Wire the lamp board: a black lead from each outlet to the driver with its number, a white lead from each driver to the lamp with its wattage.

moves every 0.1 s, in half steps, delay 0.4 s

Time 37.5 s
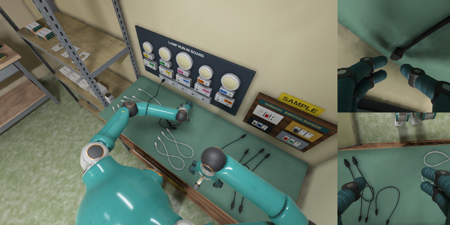C556 R523684297500600500420500560080t500451646i512547646m488547646e579643250 L512747435516561577407536490017t500517645i512484646m488484646e431691391

hold
hold
hold
Lt500499500i500502500m500502500
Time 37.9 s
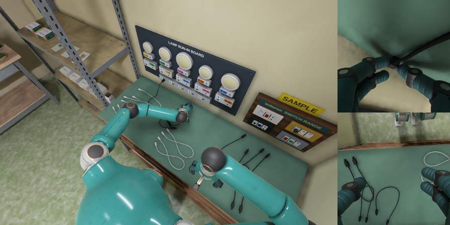C556 R523684297500600500420500560080t500451646i512547646m488547646e579643250 L512750435516562577407535491013t500515644i512485646m488485646e431692391

Lt500497499
L500502500t500491497i500506498m500506498
Lt500486494i500510496m500510496
Lt500489496i500508497m500508497
Lt500506502i500498501m500499502
Lt500507503i500498501m500498503
Lm500499503
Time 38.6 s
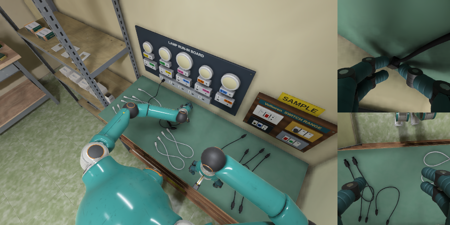C556 R523684297500600500420500560080t500451646i512547646m488547646e579643250 L512750435516562577407535491008t500512644i512487646m488487645e431692391

Lm500503501
Lm500504500
Lm500505500
Lt500494498i500505498m500504498
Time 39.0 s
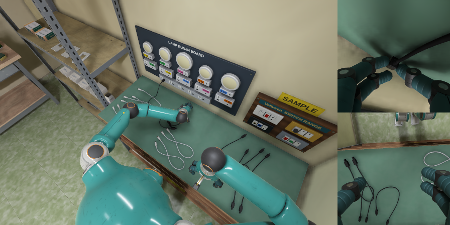C556 R523684297500600500420500560080t500451646i512547646m488547646e579643250 L512750435516562577407535491010t500515645i512485646m488490646e431692391

Lt500488495i500510497m500507496
Lt500483492i500513495m500510494
Lt500492497i500508497m500505498
Li500510497
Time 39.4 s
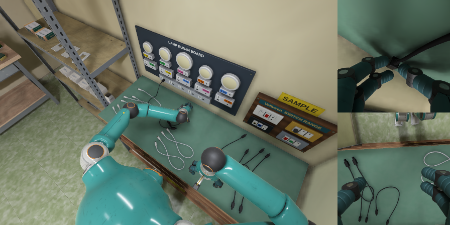C556 R523684297500600500420500560080t500451646i512547646m488547646e579643250 L512750435516562577407535491009t500515645i512485646m488494647e431692391

Lt500495498m500501500
hold
Lt500493497i500511496m500502499
hold
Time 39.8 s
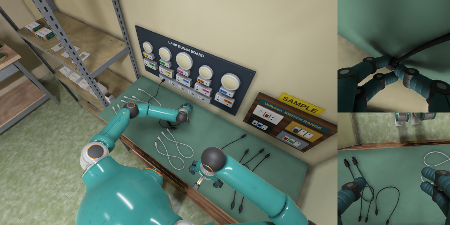C556 R523684297500600500420500560080t500451646i512547646m488547646e579643250 L512750435516562577407535491000t500509643i512486646m488500643e431692391

hold
L496494494t500491496i500513495m500504498
L491484487t500490496m500505498
L489476479498504498500i500514494
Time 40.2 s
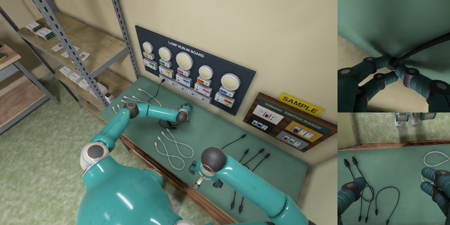C556 R523684297500600500420500560080t500451646i512547646m488547646e579643250 L512750435516562577407535491000t500510643i512487646m488500643e431692391

L494468470496508496500e475476512
L505462454492516493500t500490496
L518456441491522491500
L535458432489526489500
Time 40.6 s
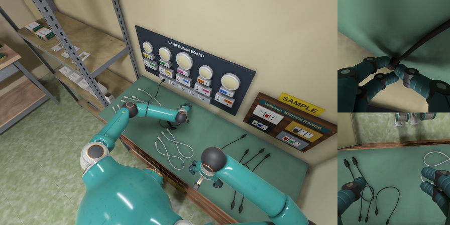C556 R523684297500600500420500560080t500451646i512547646m488547646e579643250 L510747432517562577407536492000t500509644i512487646m488501643e428691392

L549460427489526489500
L555464428489526489500e512484501
L559464428489526489500e518486499
L559464428489524487500e522490498
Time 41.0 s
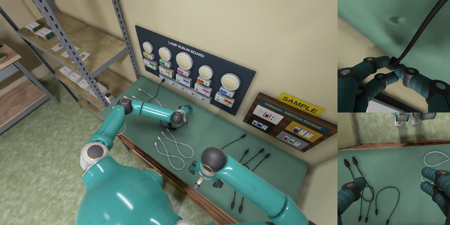C556 R523684297500600500420500560080t500451646i512547646m488547646e579643250 L515738419533565569409542503000t500509644i512487646m488501643e423686394

L559464428489522487500
L559462430491522487500
L559462430491522487500
L557462430491522487500
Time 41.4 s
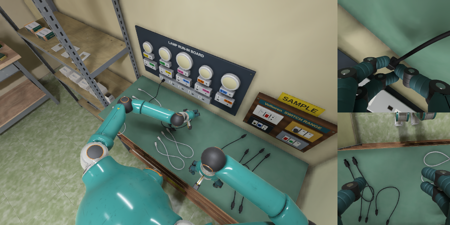C556 R523684297500600500420500560080t500451646i512547646m488547646e579643250 L527730403550567555415550516000t500509644i512487646m488501643e427683394

L557460430493522487500e535490490
L557458430491520487500e537488488
L557458430491520487500e537492486
L555456432491520485500i500515494m500504498e535494484
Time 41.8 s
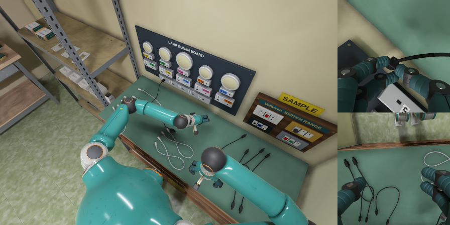C556 R523684297500600500420500560080t500451646i512547646m488547646e579643250 L541722387564565541424560526000t500509644i512487646m488501643e434683392

L553458431491518485500
L553452431491518485500
L553452431489520487500
L551450431489520487500t500489495i500516493m500505498
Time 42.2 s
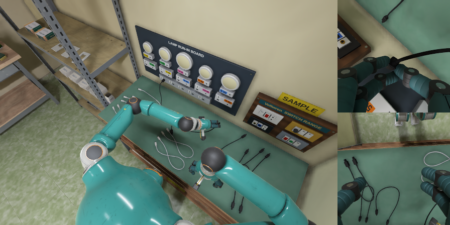C556 R523684297500600500420500560080t500451646i512547646m488547646e579643250 L553712371576560526435569532000t500509644i512487646m488501643e442681389

L549448433489518485500t500488495
L547444435489518485500m500506497e536486478
L546442437489518485500i500517493e536482478
L544436439487518485500t500487494i500518492m500506497e534484478
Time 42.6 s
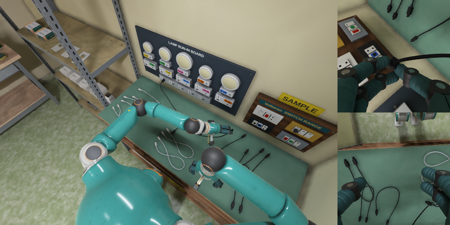C556 R523684297500600500420500560080t500451646i512547646m488547646e579643250 L565701355584553510447577535000t500510644i512487646m488501643e450679385

L538436446485518485500t500486493e527486480
L527436460489514487500t500485493m500507496
R500500500 L516446477491510491500i500518492
L507472490494506496500t500483491i500516493
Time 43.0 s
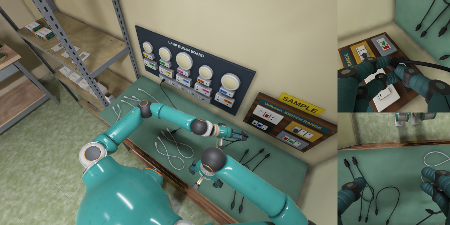C556 R523684297500600500420500560080t500451646i512547646m488547646e579643250 L575688341590544494461586534000t500510644i512488646m488502643e458676380

L502490498m500507496
Lt500482491i500517493
L500500500m500508496
Lt500482490
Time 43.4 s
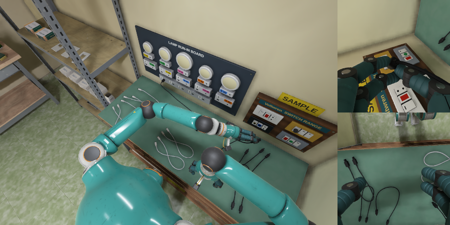C556 R523684297500600500420500560080t500451646i512547646m488547646e579643250 L579677334592537483469590530000t500509644i512488646m488503643e461673378

hold
hold
L500502498
hold
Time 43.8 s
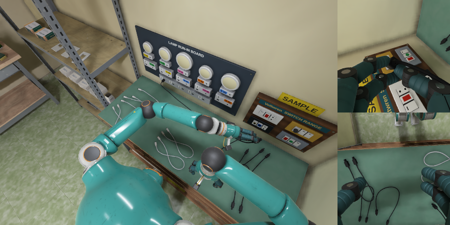C556 R523684297500600500420500560080t500451646i512547646m488547646e579643250 L579677334592536483470590530000t500509644i512487647m488503643e461673378

hold
hold
hold
hold
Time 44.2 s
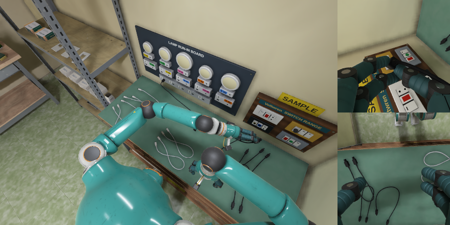C556 R523684297500600500420500560080t500451646i512547646m488547646e579643250 L579677334592536483470590530000t500509644i512487647m488503643e461673378

hold
hold
hold
hold
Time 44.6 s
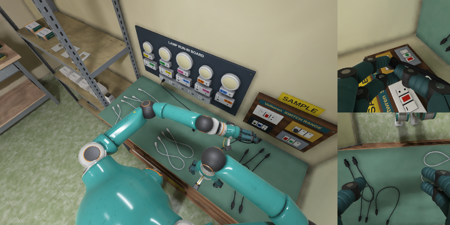C556 R523684297500600500420500560080t500451646i512547646m488547646e579643250 L579677334592537483470590530000t500509644i512487647m488503643e461673378

hold
hold
hold
hold
